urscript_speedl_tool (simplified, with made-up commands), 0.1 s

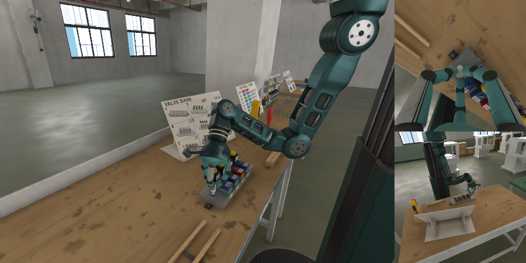R 57 414 551, -2 100 -2, 34 2 94, 11, tips 0 -14 152, 11 7 152, -12 7 152. Base. Camera 493, 0 38 93, 100 -1 0

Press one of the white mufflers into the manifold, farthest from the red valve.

speedl(in_tool([0.000, 0.001, 0.028, -0.02, 0.01, 0.00]), a=5)
rq_move(255)
set_thumb([0.000, 0.000, 0.000])
set_index([0.000, 0.000, 0.000])
set_middle([0.000, 0.000, 0.000])
set_base([0.000, 0.000, 0.00])
